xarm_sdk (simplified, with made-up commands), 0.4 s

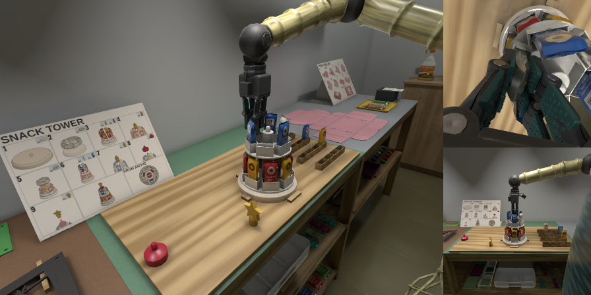R 751 -223 1001, 0 0 -100, -79 61 0, 15. Base. Camera 734 480 1246, 16 -89 -42, -99 -15 -5
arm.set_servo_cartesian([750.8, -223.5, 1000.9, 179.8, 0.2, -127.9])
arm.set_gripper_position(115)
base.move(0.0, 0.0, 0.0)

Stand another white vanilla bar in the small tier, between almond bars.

arm.set_servo_cartesian([751.5, -223.1, 1001.5, 179.9, 0.1, -127.9])
arm.set_gripper_position(200)
